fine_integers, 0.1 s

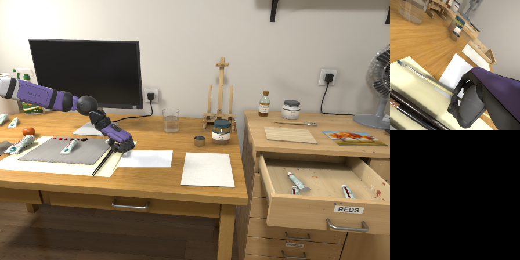R 393 374 74, 0 0 -100, 100 6 0, 0, tips 18 39 104, 20 55 103, 7 32 74, -8 28 68, -16 31 60. Base. Camera 765 -503 545, -9 93 -37, 100 10 2
39255,37402,7439,21507,22845,-40,0,1780,3869,10351,1986,5498,10303,657,3220,7446,-792,2837,6848,-1642,3072,5996,0,0,0

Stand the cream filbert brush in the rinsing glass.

39403,36487,9904,20974,22976,-87,0,1782,4218,10162,1977,5205,10096,657,3245,7314,-794,2849,6581,-1643,3092,5957,-23,-1,-1
